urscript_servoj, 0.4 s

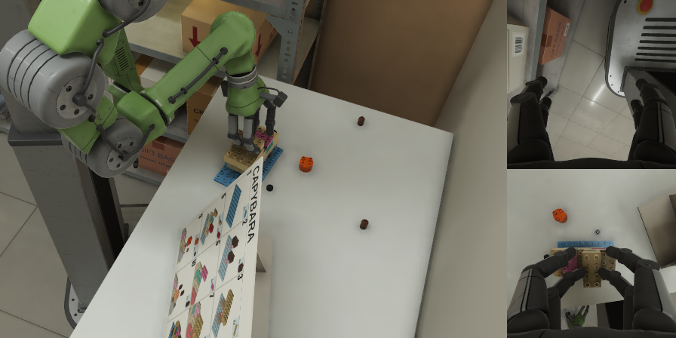R joints -44 -50 56 97 122 124 -58, 295 -74 924, 21 -15 -97, -55 -84 1, 42, tips 18 -30 146, 18 29 146, -18 18 145, -18 -17 145. L joints -20 -18 -9 34 155 17 -54, -26 261 525, -8 13 -99, 0 -99 -13, 126, tips 18 74 147, 18 -74 147, -18 -74 147, -18 74 147. Torso joints 820. Base. Camera 172 -843 1815, 10 61 -79, 99 -8 6
servoj([-0.7756, -0.8791, 0.9764, 1.6927, 2.1346, 2.1568, -1.0152]) # right
rq_move(169) # right
set_thumb([0.018, -0.030, 0.146]) # right
set_index([0.018, 0.029, 0.146]) # right
set_middle([-0.018, 0.018, 0.145]) # right
set_ring([-0.018, -0.017, 0.145]) # right
servoj([-0.3492, -0.3161, -0.1547, 0.6021, 2.7006, 0.3046, -0.9401]) # left
rq_move(0) # left
set_thumb([0.018, 0.074, 0.147]) # left
set_index([0.018, -0.074, 0.147]) # left
set_middle([-0.018, -0.074, 0.147]) # left
set_ring([-0.018, 0.074, 0.147]) # left
set_torso([0.820])
set_base([0.000, 0.000, 0.0000])

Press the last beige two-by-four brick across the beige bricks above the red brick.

servoj([-0.7665, -0.8630, 0.9393, 1.6858, 2.1639, 2.1116, -0.9898]) # right
set_index([0.018, 0.029, 0.147]) # right
set_middle([-0.018, 0.003, 0.139]) # right
set_ring([-0.018, -0.003, 0.139]) # right
servoj([-0.3506, -0.3179, -0.1533, 0.6048, 2.7044, 0.3078, -0.9443]) # left
